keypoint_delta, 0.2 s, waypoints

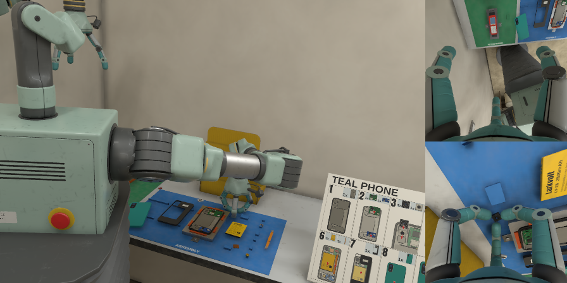R 128 666 1133, 0 100 0, -93 0 -36, 20, tips 0 -18 133, 16 9 132, -15 9 133. L -398 171 1110, 0 100 0, 100 0 7, 142, tips 0 82 147, 71 -41 147, -71 -41 147. Base. Camera 666, 2 33 94, 100 -7 0

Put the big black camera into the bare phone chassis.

R500500500491500497509500503t500506500i496498500m504497500 L500500500500500499500500499 B500500500
